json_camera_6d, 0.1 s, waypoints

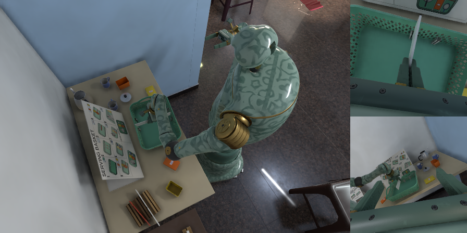R 214 -438 1305, -92 37 -11, -34 -64 69, 110. L -157 27 1337, -33 52 79, -34 -84 41, 3. Base. Camera 1310, 0 -44 -90
{"right": {"position": [0.214, -0.438, 1.305], "rotation": [-0.188, -0.669, -0.719, -0.339, -0.642, 0.687], "gripper": 0.110}, "left": {"position": [-0.157, 0.027, 1.337], "rotation": [-0.881, 0.132, -0.455, -0.341, -0.844, 0.414], "gripper": 0.003}, "base": [0.000, 0.000, 0.000]}

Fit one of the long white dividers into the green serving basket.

{"right": {"position": [0.213, -0.438, 1.305], "rotation": [-0.188, -0.669, -0.719, -0.339, -0.643, 0.687], "gripper": 0.110}, "left": {"position": [-0.157, 0.034, 1.350], "rotation": [-0.907, 0.171, -0.384, -0.335, -0.845, 0.416], "gripper": 0.000}, "base": [0.000, 0.000, -0.001]}
